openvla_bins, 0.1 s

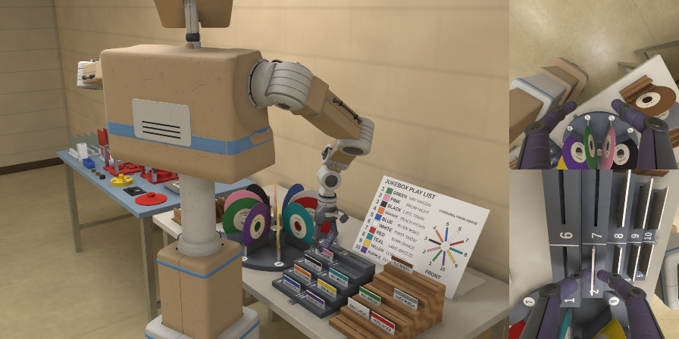R 225 252 1671, -3 96 28, -81 14 -57, 8, tips 0 -12 146, 0 12 146. L -358 -9 1877, 1 97 25, -3 -25 97, 52, tips 0 34 146, 0 -34 146. Base. Camera 880, -1 -95 -31

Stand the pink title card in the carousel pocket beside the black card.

128 125 127 128 128 128 17 128 128 128 128 128 128 128 128 128 128 128 128 106 128 128 128 128 128 128 128 128 128
